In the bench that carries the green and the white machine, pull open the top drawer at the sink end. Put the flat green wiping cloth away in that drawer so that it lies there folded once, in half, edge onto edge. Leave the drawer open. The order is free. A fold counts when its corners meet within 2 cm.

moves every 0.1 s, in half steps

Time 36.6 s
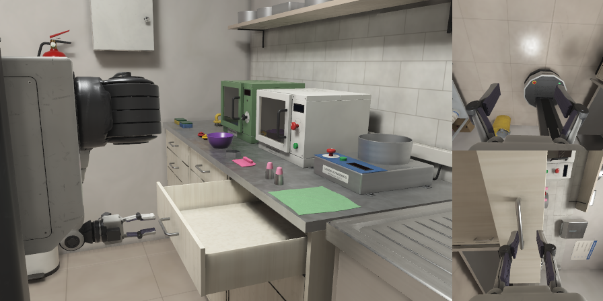C512 R441614517593500538500400500034e405539482 L299584476500600500593500538096e316465435

R501446498e500452500 L501446498e498458501
R501448498e500454500 L501448498e499458502
R501450498e502456499 L501450498e499458502
R502456499e502462499 L502454499e497462505
R502456499e502462499 L502456499e497464505
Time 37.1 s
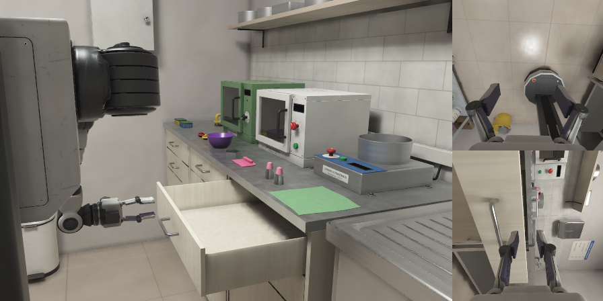C512 R441603517593500538500400500034e405526482 L299573476500600500593500538096e316453435

R501456498e502462499 L501456498e497464505
R501452498e502458499 L501452498e499460502
R501454498e502460499 L501454498e499462502
R501456498e502464499 L501458498e499466504
R501458498e502466499 L501458498e497466505
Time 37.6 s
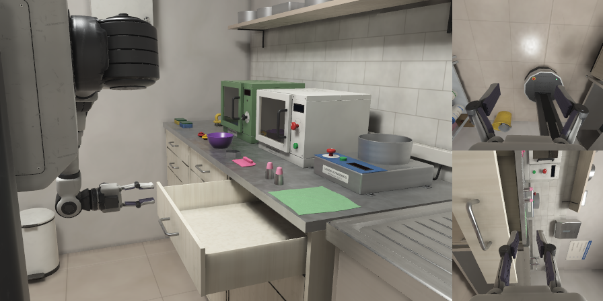C512 R441590517593500538500400500034e405515482 L299560476500600500593500538096e316442435

R502456499e502462499 L502454499e499462504
R502456499e502462499 L502454499e499462504
R501462498e504468499 L501462498e498468507
R501472498e506480498 L501472498e494476510
hold
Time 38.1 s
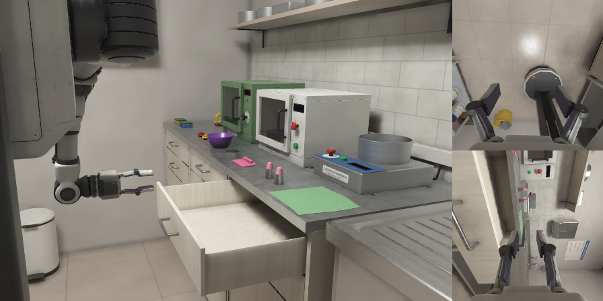C512 R441581517593500538500400500034e405505482 L299551476500600500593500538096e316431435

hold
hold
hold
hold
R532496498497514503500
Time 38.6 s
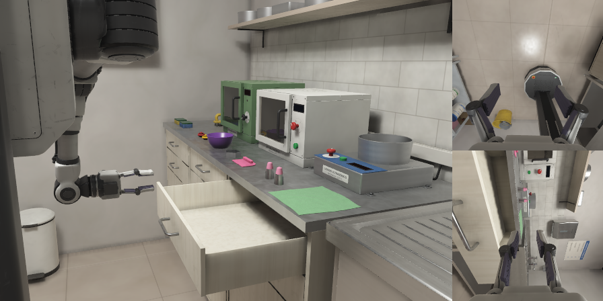C512 R442582517593500537500400501034e405505482 L299551476500600500593500538096e315431435

R565496497493528506500
R596498495490542509500
R612498493487550512510
R618498491488552518500
R618496491493552520500
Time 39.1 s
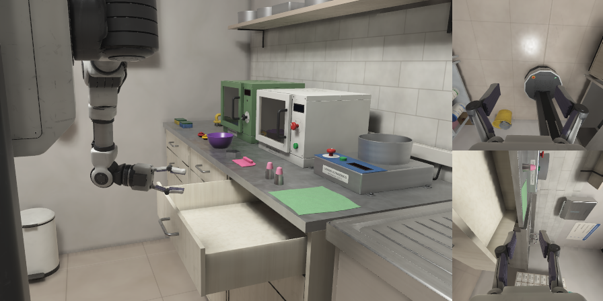C512 R465581517599510502510401508044e421500493 L299551476500600500593500538096e315431435

R617496489496552524500
R615496490498550525500
R615496488501550529500
R615496488504548532500
R613496489509546533500
